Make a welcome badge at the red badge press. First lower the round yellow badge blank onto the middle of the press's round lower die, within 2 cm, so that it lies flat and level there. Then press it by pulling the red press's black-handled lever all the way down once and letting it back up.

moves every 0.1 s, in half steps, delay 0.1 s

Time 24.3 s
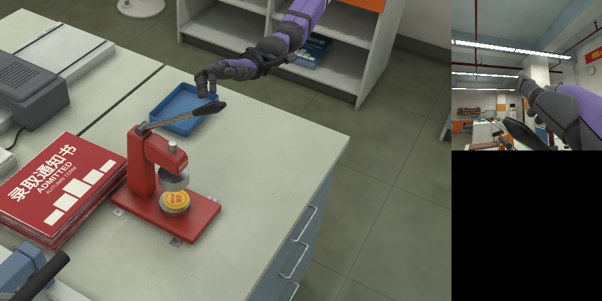C544 R505681465482539410428432485000t564595579i524589610m504593616r486587611l467576596e573674589

R497538444504500505500
R515550460506500511500
R527564475511500517500
R527570480515500524500t499501500
R524576483517500530500t499501501
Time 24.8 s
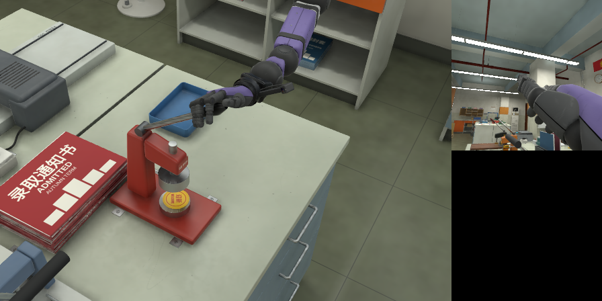C544 R506693451479542412436426480000t566595579i524589610m504593616r486587611l467576596e562679578

R519578487520500531500t499500501
R514582491520502533500t497501501l500500501
R510584492520502533500
R505584496520500533500t496501502
R499584498522500530500t496501502
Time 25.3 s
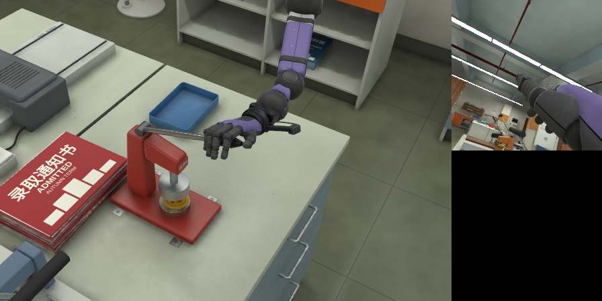C544 R510711449466548419457415468000t566595579i524589610m504593616r486587611l467577596e558681573

R495582504521500529500t496501502
R491580505519500529500t495502501l500498500
R489568506515500524500
R489552506513502519500t495503500
R490538508509502512500t495503500
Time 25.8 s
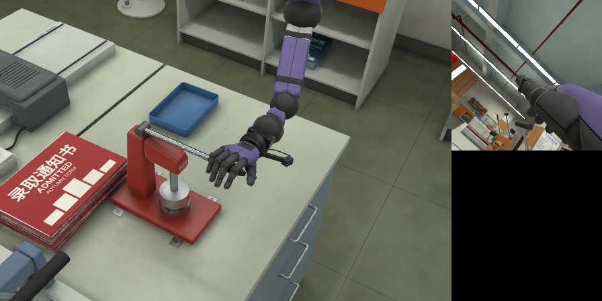C544 R509731449452549427483414453000t566595580i524589610m504593616r486587611l467578596e556682564

R491526505505500507500t495503500l500498499
R493518505503500503500t496502500
Ri500498500l501497500
Ri500496500
Rt496501500
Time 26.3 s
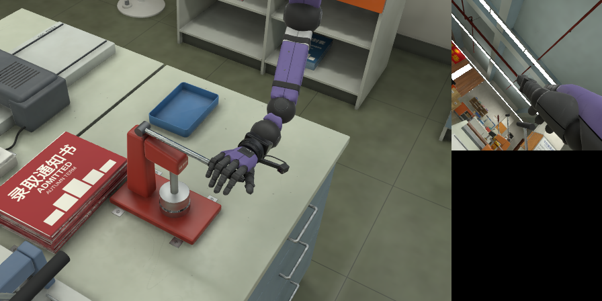C544 R508734449449549429488414450000t565596580i523592609m504593616r486587611l467577596e556682562

R496514506501502497500i500495501
R497502503498502494500t496501500
R501486502493502488500i500495501
R502462499488502479500
R504440499483502472500t497502499l500497500
